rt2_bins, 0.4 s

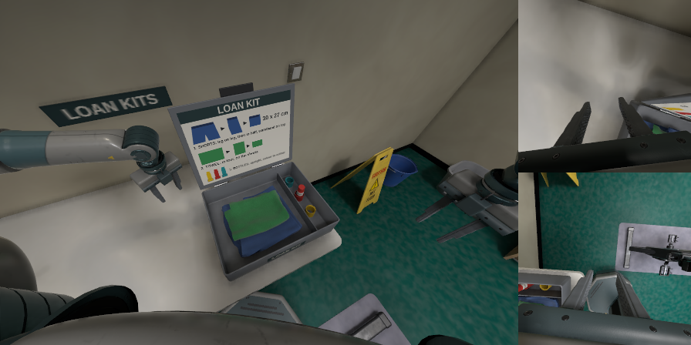R 382 -435 267, 0 0 -100, -89 -45 0, 50. L 453 378 192, 10 17 -98, 86 -52 0, 60. Base. Head 7 49. Camera 132 9 720, 65 8 -75, 12 -99 0

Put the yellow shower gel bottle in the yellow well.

0 128 128 128 128 128 128 156 98 189 126 128 128 154 136 128 128 128 128 128
